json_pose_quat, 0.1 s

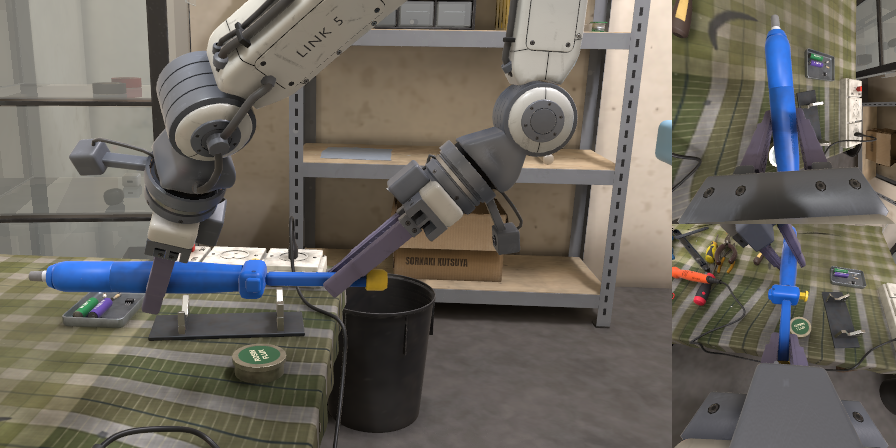R 737 -46 545, 74 4 -67, 6 -100 0, 15. L 921 -42 533, 36 -49 -79, 6 -84 54, 31. Camera 696 609 780, 6 -96 -26, -100 -7 1
{"right": {"position": [0.737, -0.046, 0.545], "rotation": [0.011, -0.913, -0.029, -0.406], "gripper": 0.015}, "left": {"position": [0.921, -0.042, 0.533], "rotation": [0.274, 0.943, 0.080, 0.169], "gripper": 0.031}}

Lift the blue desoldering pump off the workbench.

{"right": {"gripper": 0.045}, "left": {"position": [0.921, -0.042, 0.534], "rotation": [0.274, 0.943, 0.080, 0.170], "gripper": 0.021}}
